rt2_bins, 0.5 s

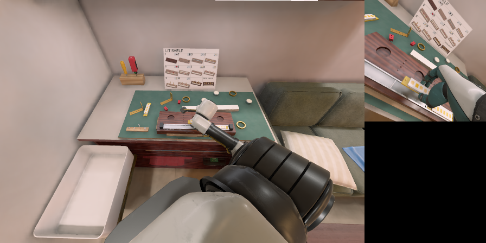R 370 -422 103, -3 1 -100, 76 -65 -3, 20, tips 15 29 124, 23 63 126, 6 64 125, -10 43 56, -22 42 51. Base. Head -38 52. Camera 52 -51 711, 48 -38 -79, -61 -79 0

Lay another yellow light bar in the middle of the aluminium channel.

0 123 137 116 128 128 129 243 128 128 128 128 128 128 128 128 128 128 128 128 128 128 128 128 128 128 128 128
